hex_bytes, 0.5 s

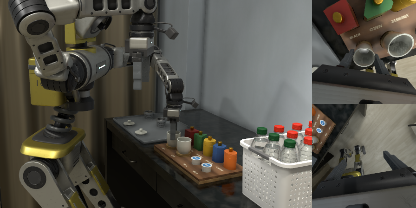R -35 184 1010, 0 100 0, -15 0 -99, 110. L 85 499 1498, 0 100 0, -14 0 -99, 57. Base. Camera 576, 1 24 97, 100 -2 0

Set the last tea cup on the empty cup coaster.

80080080080080080000080080080C800800800618800800800
